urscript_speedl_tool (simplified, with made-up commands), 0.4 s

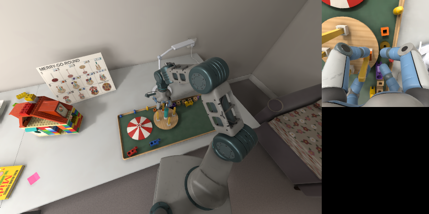R 10 695 505, 0 100 0, 43 0 90, 36, tips 0 -29 157, 27 0 156, 0 27 157, -29 0 157. Base. Head 8 55. Camera 1526, 0 82 57, 100 0 0

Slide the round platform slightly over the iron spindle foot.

speedl(in_tool([-0.001, -0.001, -0.135, 0.00, 0.00, 0.00]), a=5)
rq_move(192)
set_thumb([0.000, 0.000, 0.000])
set_index([0.003, 0.000, 0.001])
set_middle([0.000, 0.000, 0.000])
set_ring([0.000, 0.000, 0.000])
set_base([0.000, 0.000, 0.000])
set_head([0.00, 0.00])
